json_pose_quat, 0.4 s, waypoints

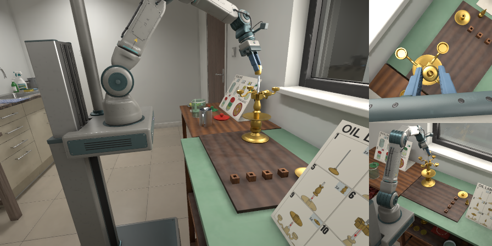R 657 61 360, 27 -32 -91, -76 -66 1, 28. Base. Camera 223 -772 422, 10 94 -32, 99 -13 -6
{"arm": {"position": [0.657, 0.061, 0.360], "rotation": [0.093, 0.889, -0.404, 0.195], "gripper": 0.028}, "base": [0.000, 0.000, 0.000]}

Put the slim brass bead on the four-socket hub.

{"arm": {"position": [0.671, 0.076, 0.355], "rotation": [0.085, 0.900, -0.378, 0.202], "gripper": 0.000}}
